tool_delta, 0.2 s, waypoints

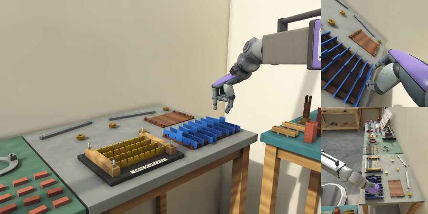R 208 267 928, -1 100 -1, -63 0 78, 18, tips 15 22 122, 15 73 123, 6 36 87, -8 31 78, -18 32 70. Base. Camera 337, 0 27 96, 100 1 0

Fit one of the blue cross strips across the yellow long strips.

R493501506500499500499t500500500i500500500m500500501r500500500l500500501 B500500500
